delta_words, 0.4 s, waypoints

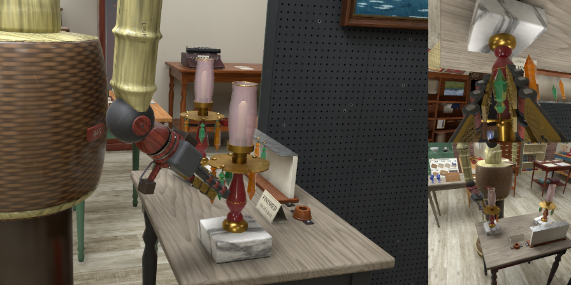R 27 364 967, 58 63 52, -68 1 74, 19. Base. Camera 524, 1 26 96, 100 -6 0

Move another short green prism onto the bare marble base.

R right 1 down 2 away 2 tipaway 0 close 4 B500500500
